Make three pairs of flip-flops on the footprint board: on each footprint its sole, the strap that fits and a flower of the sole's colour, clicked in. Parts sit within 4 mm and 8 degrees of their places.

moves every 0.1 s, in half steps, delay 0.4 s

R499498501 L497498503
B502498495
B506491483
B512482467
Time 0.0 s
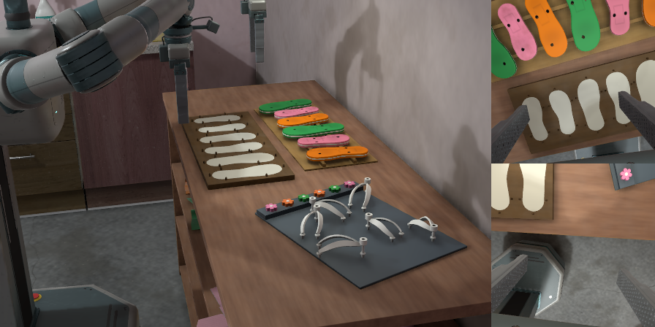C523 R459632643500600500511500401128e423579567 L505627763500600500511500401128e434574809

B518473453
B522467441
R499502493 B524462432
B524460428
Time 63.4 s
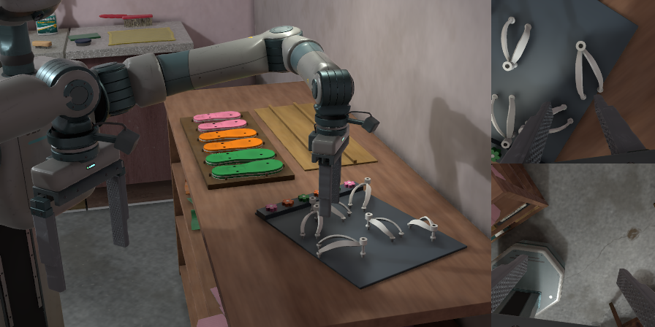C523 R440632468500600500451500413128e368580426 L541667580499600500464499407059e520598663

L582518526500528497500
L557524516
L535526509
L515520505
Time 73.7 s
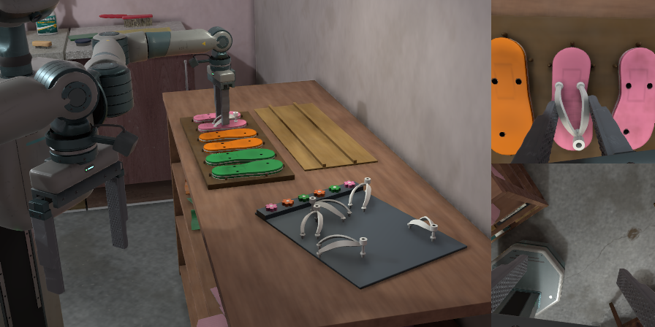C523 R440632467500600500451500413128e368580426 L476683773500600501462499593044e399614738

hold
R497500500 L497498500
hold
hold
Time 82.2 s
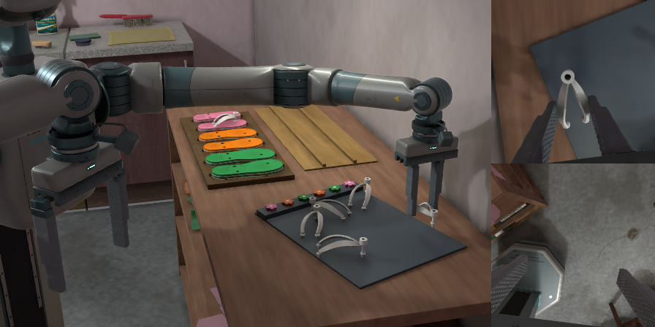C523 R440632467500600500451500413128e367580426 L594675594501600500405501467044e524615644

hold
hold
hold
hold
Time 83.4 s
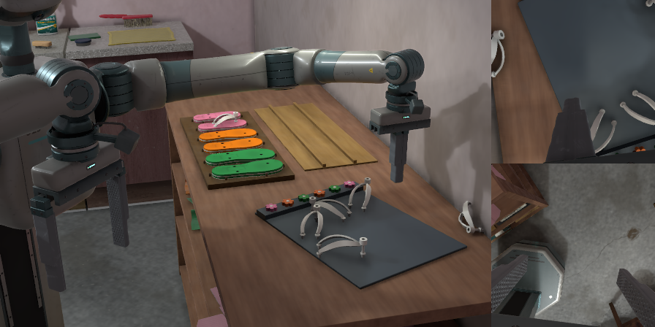C523 R440632468500600500451500413128e368580426 L583666612500600500405500467000e519611668

L564518478521530463500
L568518477522532462500
L569518476525532462500
L569518476528532462500
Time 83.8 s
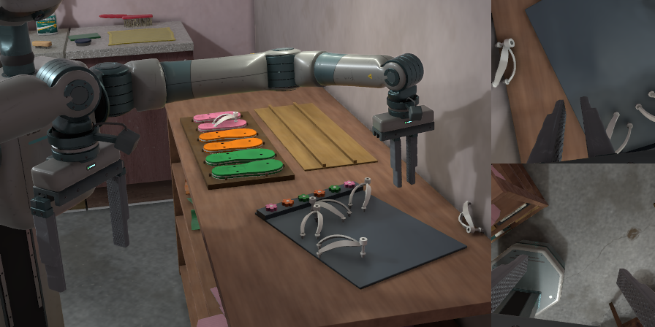C523 R440632468500600500451500413128e368580426 L589668610511599505404511476022e520612665

L567516475529530463500
L561514475529528466500
L556512479529524469500
L548510481524520473500
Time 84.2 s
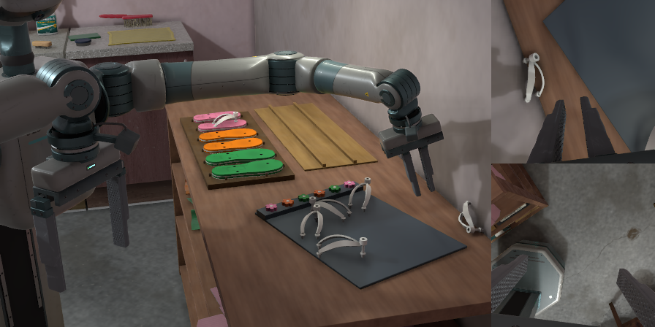C523 R440632468500600500451500413128e368580426 L600671607533594513406533496022e521613661

L539506487521516479500
L523502490512510487500
L510500496
hold
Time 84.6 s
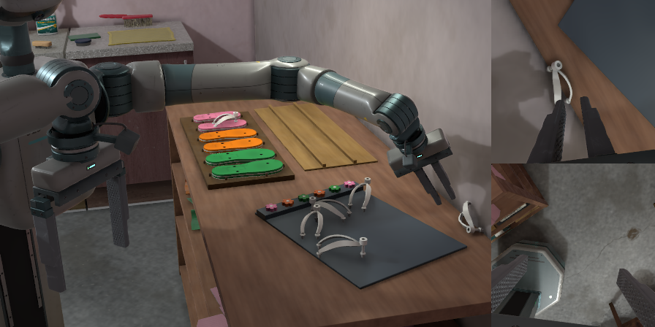C523 R440632467500600500451500413128e368580426 L611675603553582521415550519022e523615655

hold
hold
L507508505
L514518506
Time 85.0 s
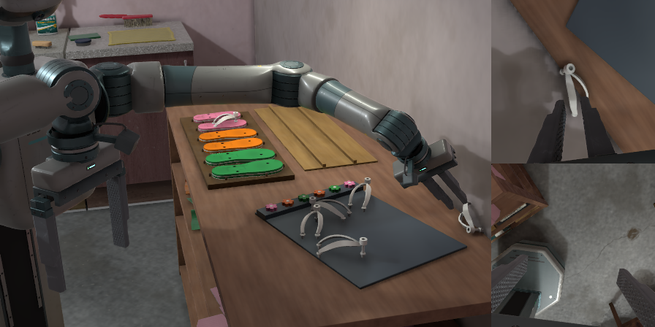C523 R440632467500600500451500413128e367580426 L616676601562575525422555529022e523617652

L521524508500500503500
L521524508
L518520508
L515520508
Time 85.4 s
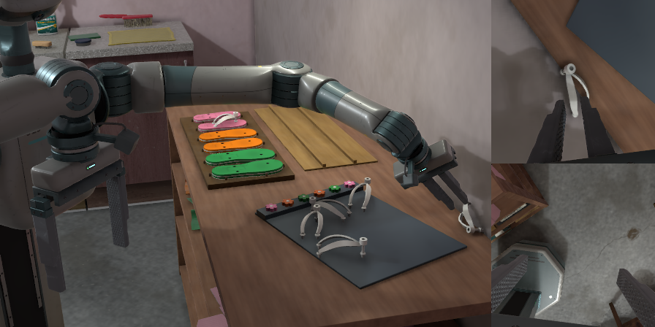C523 R440632467500600500451500413128e367580426 L617676601562574525422555529022e523617652

L515518508
L512516508
L508510506
hold
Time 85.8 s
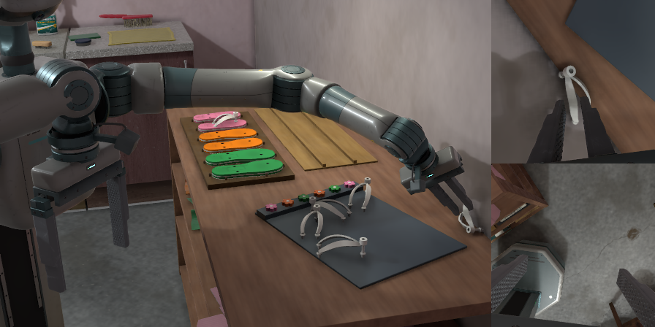C523 R440632467500600500451500413128e367580426 L621681602561575525421554529022e523619649

hold
L497496500500500500486
hold
hold
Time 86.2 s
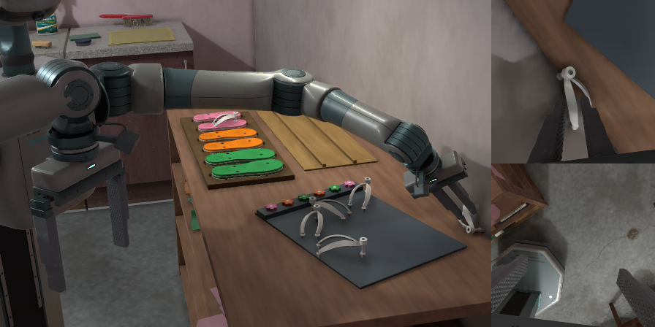C523 R440632467500600500451500413128e367580426 L623684603561575525421554529022e523621648

L499498501
L499498501500500500496
hold
hold
hold
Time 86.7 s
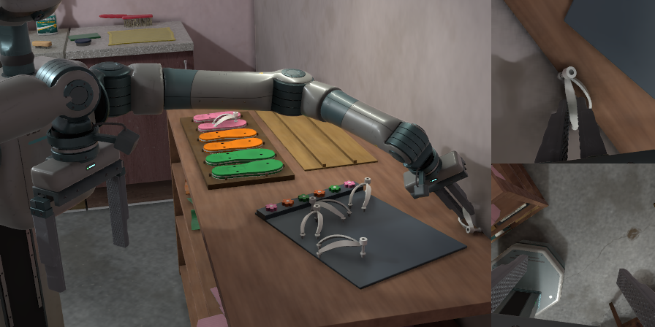C523 R440632467500600500451500413128e367580426 L623684603561575525421554529012e523621648

hold
L486482496e501486499
L472466490
L460448485
L453442483499498501500
L448438484497498508500
L445438487495498515500
L441438494493498522500
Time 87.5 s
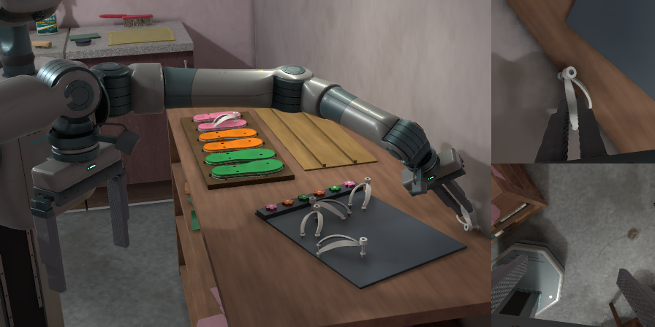C523 R440632467500600500451500413128e367580426 L621681602561575525421554530012e524619649

L435440505491498526500
L426446523491498529500
L421454538490498533500
L419466559489498536500
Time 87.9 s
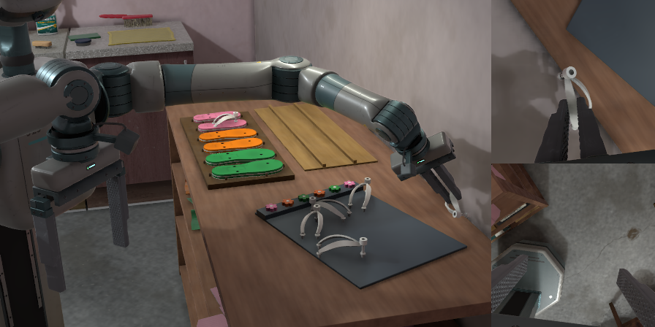C523 R440632467500600500451500413128e367580426 L612671599557579523419551528012e523614652

L419478572488498538500
L421488586489496539500e476486572
L422494593488496540500e476490569
L422498596488496540500
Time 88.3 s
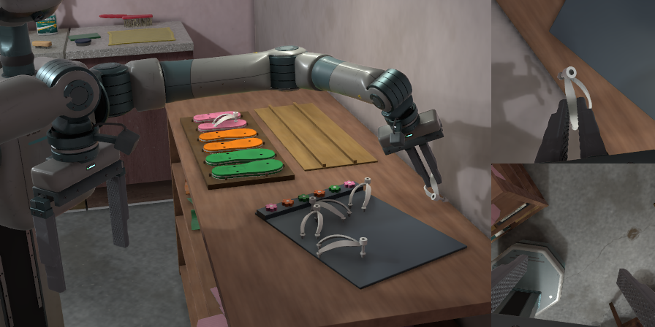C523 R440632467500600500451500413128e368580426 L600662603543588519411538524012e522609658

L422500596488498540500
L424498595488498540500
L424498595488498540500
L424498595488496540500
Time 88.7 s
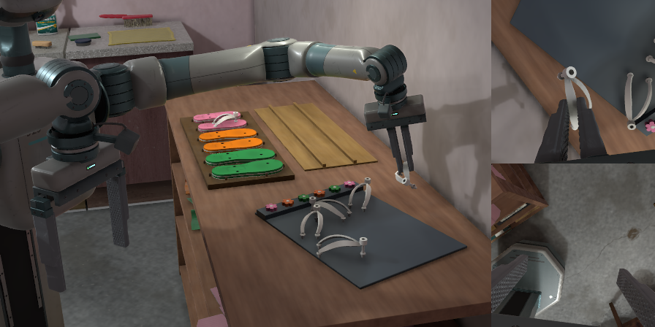C523 R440632468500600500451500413128e367580426 L587660617522597513404519521012e518606670

L424498595488498540500
L424498595488498540500
L424498595488498540500
L424500595489498539500
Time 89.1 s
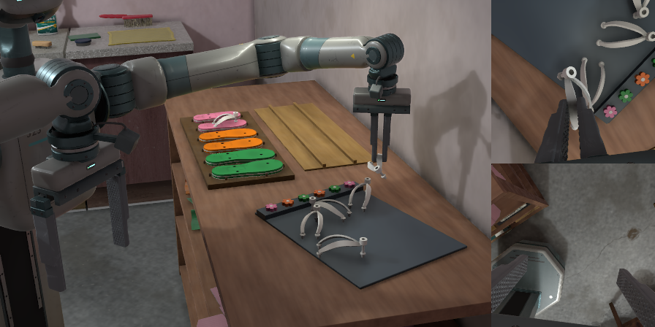C523 R440632468500600500451500413128e368580426 L575660633499600506402498519012e512607683

L425502594489498539500e474506540
Re503494500 L428512588489498539500e474498537
L433526581489496536500e476492530
L444546566490496533500e491502516
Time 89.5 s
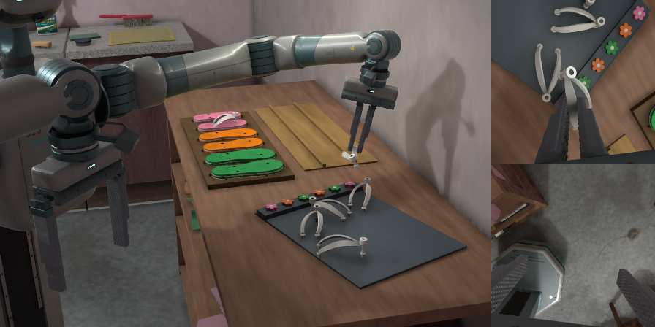C523 R440632468500600500451500413128e368580426 L562661649476597498405477519012e507609692

L459560550491498529500e499512501
L474570531493500522500
L485574516496500514500
L491564505
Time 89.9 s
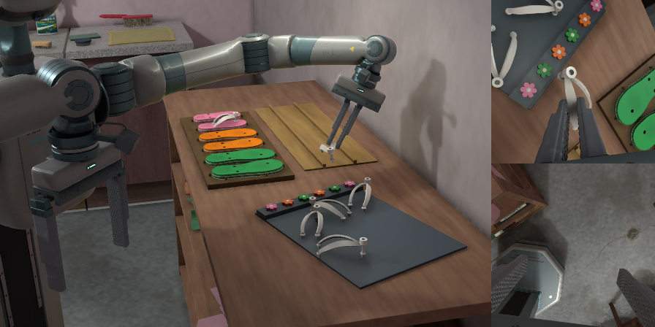C523 R440632468500600500451500413128e367580426 L550664663455589491412458520012e502609700

L496550501
L497528500
hold
hold
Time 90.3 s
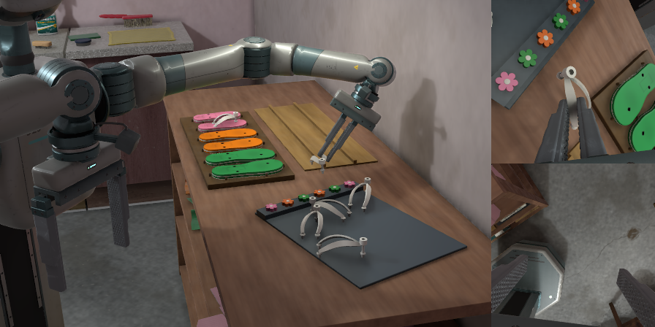C523 R441632468500600500451500413128e368579426 L546676669444582487418447521012e501612700

hold
hold
hold
hold
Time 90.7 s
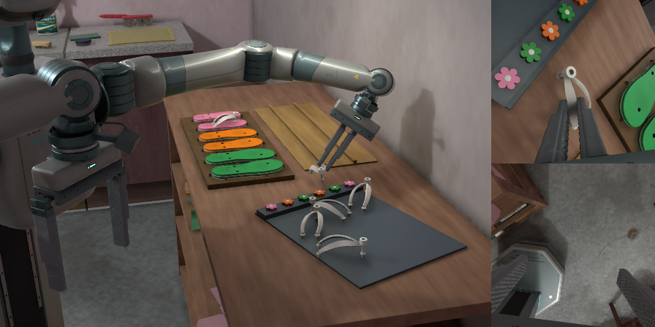C523 R440632468500600500451500413128e367579426 L546681669444582487418447521012e502614699

L496496498
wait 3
L499502499
L499508499
L499514499
L497516500
L497516500500500500500
L497514500500500500510
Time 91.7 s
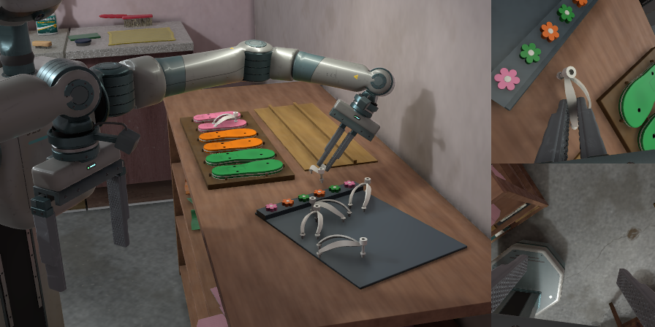C523 R440632468500600500451500413128e367579426 L546681669444582487418447521012e502614699

hold
hold
hold
hold
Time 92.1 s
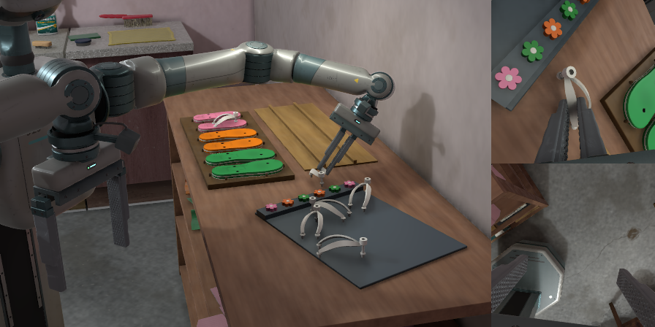C523 R440632468500600500451500413128e368579426 L546684668444582487418447521012e502615699

hold
L503488500
L510480502501500499500
L515472502503498489500
L518472505508494479500
L517470504512492471500
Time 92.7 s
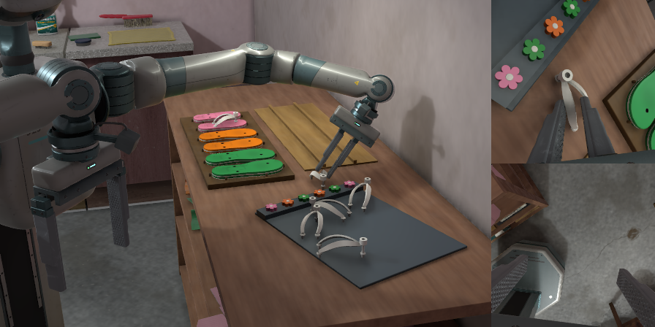C523 R440632468500600500451500413128e367579426 L546685668444582487418447521022e502616699

L511470503513488467500
L500474500513486467500
L489480497513482467537
L480484496513482467500
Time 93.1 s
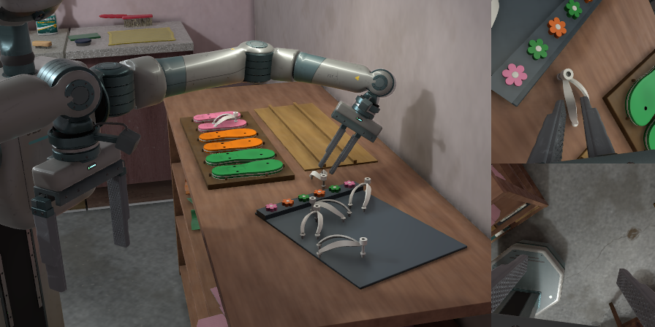C523 R441632468500600500451500413128e368579426 L549682669448585488415451519022e502614700

L476486494512480468500
L473488494512480468500
L473490494509482468500
L476492494509484468500
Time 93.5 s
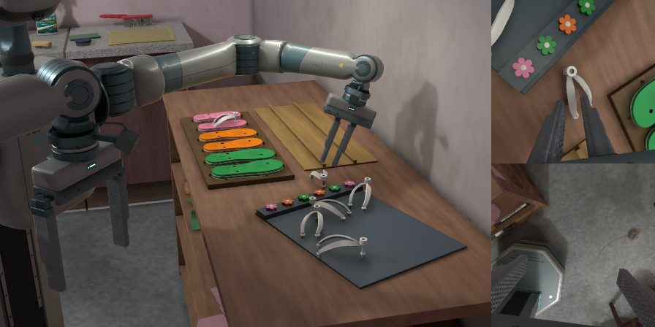C523 R440632468500600500451500413128e367579426 L550678669466594492406467509028e494612708

L480492496507488469500
L488494495504492478500
L493496498
hold
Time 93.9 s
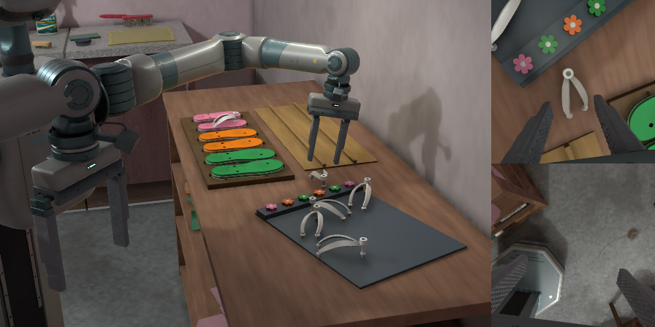C523 R440632468500600500451500413128e368579426 L546676669483598497402483497059e484611717

hold
hold
hold
L497496500
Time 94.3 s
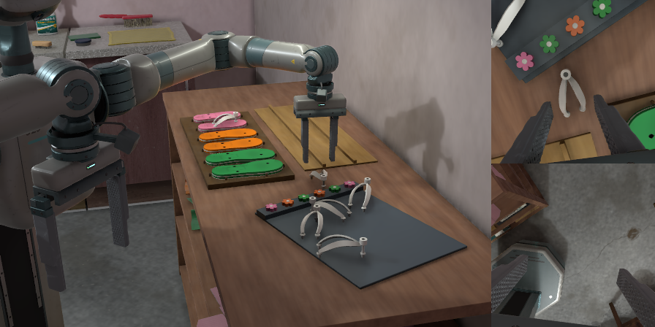C523 R440632468500600500451500413128e368579426 L544675668500600500401500490059e478612722

L497500500500498500500
L499514501500494500500
L501532504500490500500
L501546504500490500500
L500550503
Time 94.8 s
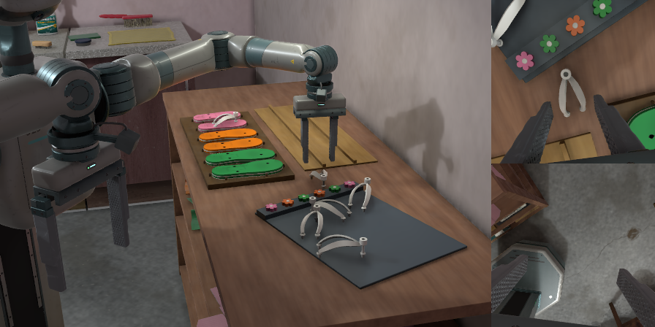C523 R440632468500600500451500413128e368579426 L544676668500600500401500490059e477612722

L499544501
L497536500
L497522500
hold
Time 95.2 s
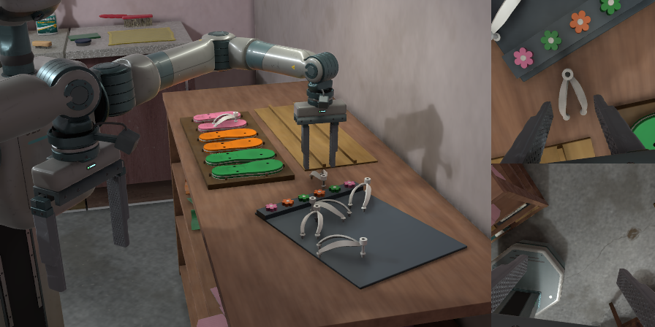C523 R440632468500600500451500413128e368579426 L544681669500600500401500485059e477612722

hold
L497498500501500499460
L497498500501500499460
L497498500500500500460
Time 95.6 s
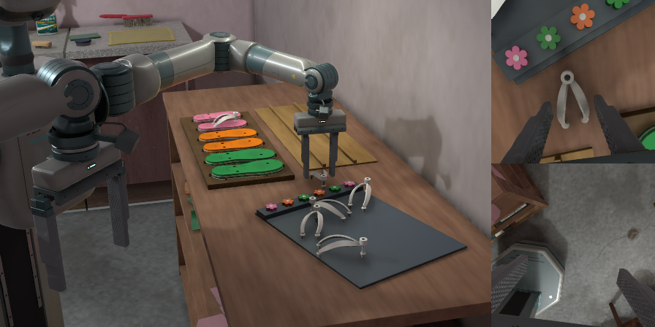C523 R440632468500600500451500413128e368579426 L544687669500600500401500484059e478613722

L499498499500500500490
L500498500500500500490
L499498499500500500490
hold
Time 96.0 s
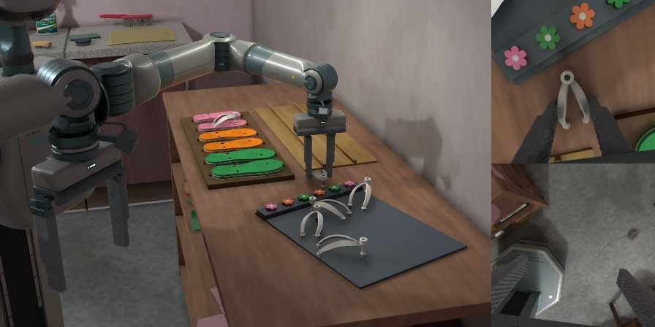C523 R440632468500600500451500413128e368579426 L544688669500600500401500484044e478613722

L497496500
hold
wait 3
L497474500
L497450500
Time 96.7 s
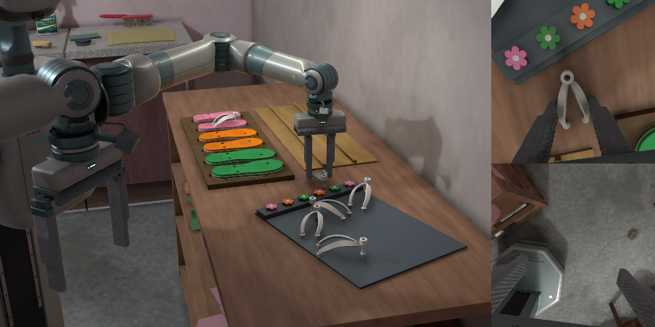C523 R440632468500600500451500413128e368579426 L544687669500600500401500484044e478613722

L494420508500498500500
L488406519500494500500
L472408544500486500500
L456422571500476500500
Re503500500 L442448597500466500500e424510544
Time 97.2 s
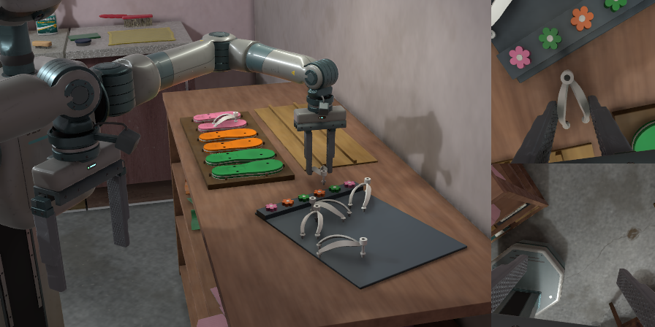C523 R441632468500600500451500413128e368579426 L544683669500600500401500484044e477613722

L434468610500462500500e410520546
L430486616501460501500e404522546
L428494618501460501500
L430496619501458501500
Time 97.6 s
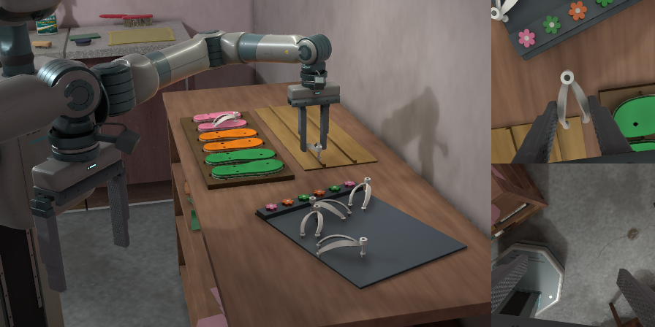C523 R441632468500600500451500413128e368579426 L539668677500600500403500475044e472612725

L430498619501458501500
L430498619500458500500e395484529
L430498619500460500500e397470525
L430496619501460499500
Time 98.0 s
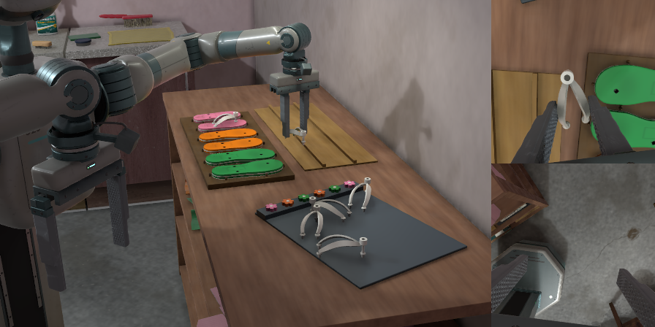C523 R440632468500600500451500413128e368579426 L529666694500600500410500456044e455615733

L430496619503460500500
Re500500500 L428496618503458500500e412470509
L428496621500458500500e416472505
L428496621500460500500
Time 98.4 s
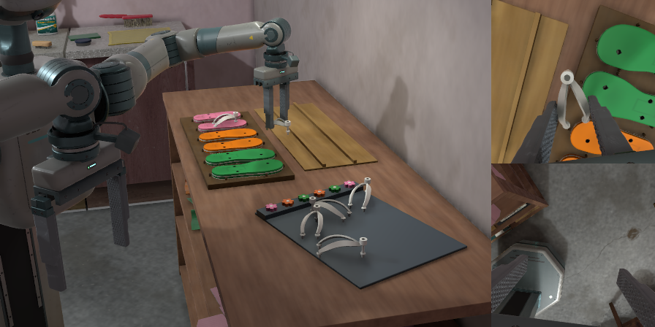C523 R440632468500600500451500413128e368579426 L516666717500600499425499433044e437614738

L428498621500460500500
L430498619503460500500e442492498
L430498619503458500500e446498497
L430496619503458500500e458498498
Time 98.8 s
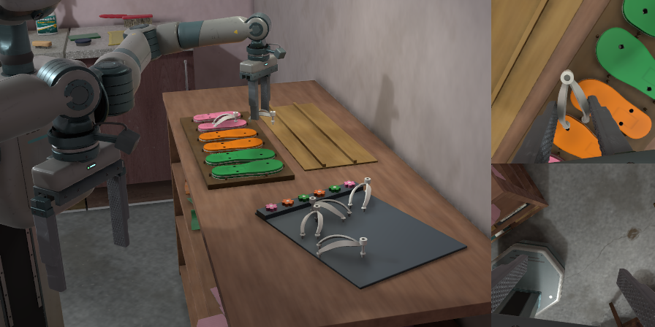C523 R440632468500600500451500413128e368579426 L504666737500600500444500417044e422609740

L430496619501460499500e463500498
L430498619500460500500e470500497
L428502618500460500500
L430508616501460501500
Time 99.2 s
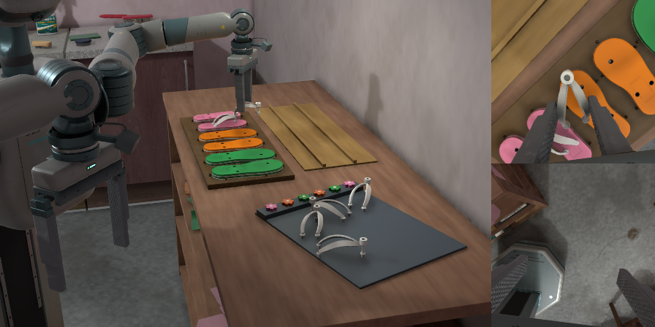C523 R440632468500600500451500413128e368580426 L493666757500600500465500406044e411608740

L433516611503462500500
L444530593503470500500e504510502
L455542573503478500500e503520500
Re503506500 L472548547503488500500e506526500
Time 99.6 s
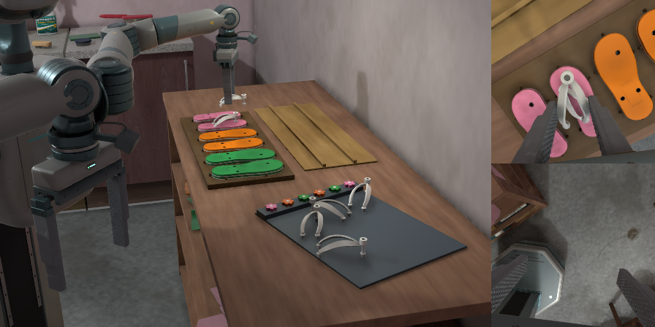C523 R440632468500600500451500413128e368579426 L481666777500600499488499401044e406608739

L484544525e501526501
L494528508e501518501
Le500508500
hold
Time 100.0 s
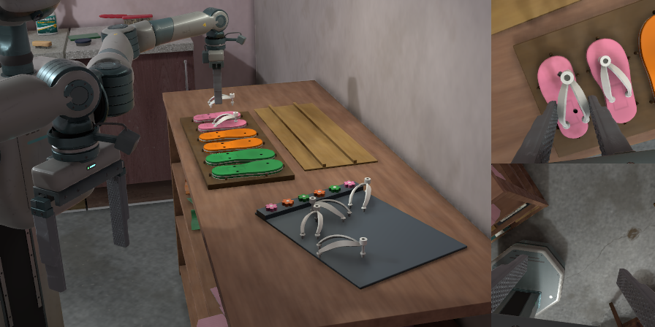C523 R440632468500600500451500413128e368580426 L472671791500600499504499400044e406609739

hold
L499508501
L497518503500502500500
L497524503
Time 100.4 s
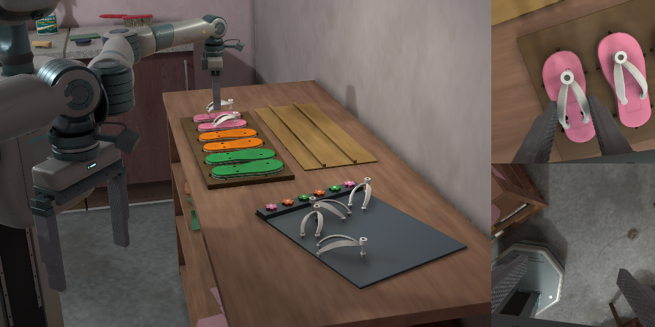C523 R441632468500600500451500413128e368580426 L471677795500600500507500400044e406612739

L497524503
L499524501
L499526499
L497526497
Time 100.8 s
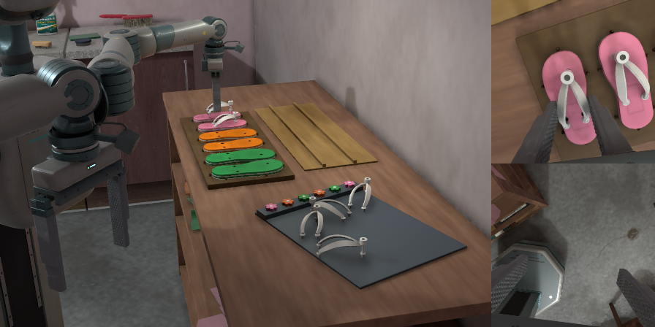C523 R440632468500600500451500413128e368580426 L471679795500600500506500400044e406613739

L497532500
L497532500
hold
hold
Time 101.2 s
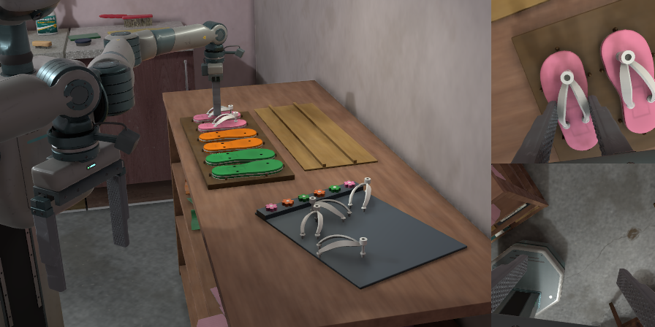C523 R440632467500600500451500413128e368580426 L471682795500600500506500400044e407614740

hold
L497514497
L497502497496500498514
L497498497
hold
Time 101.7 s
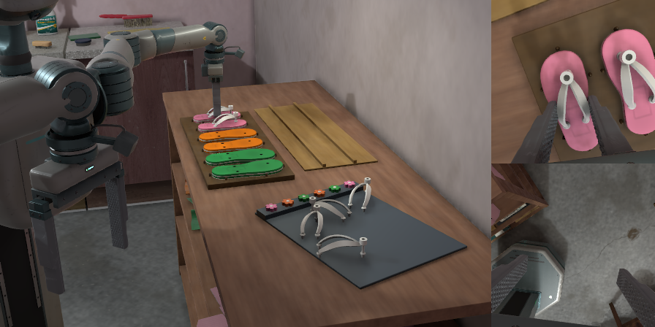C523 R440632467500600500451500413128e368580426 L471683795500600502506502400044e407614740

hold
hold
hold
hold
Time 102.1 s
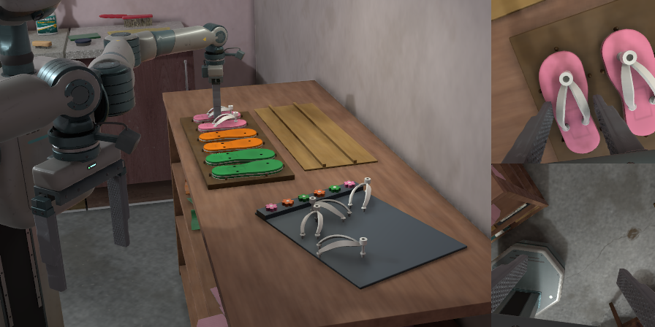C523 R441632468500600500451500413128e368580426 L471683795500600500505500400058e406614739

hold
hold
L497474500
L499452496e499486501
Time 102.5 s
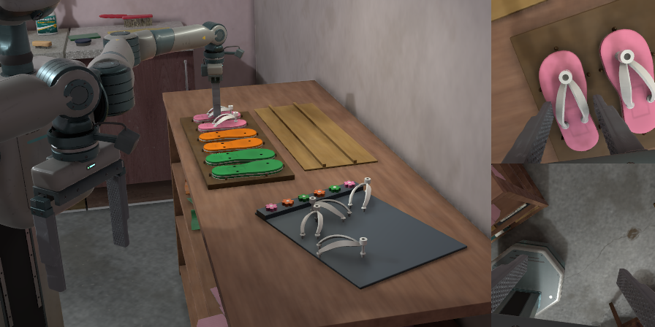C523 R440632468500600500451500413128e368580426 L470682795500600500505500400058e406614739

L504436483
L509438462501504501500
L520450429501514501500
L529464397500526500500
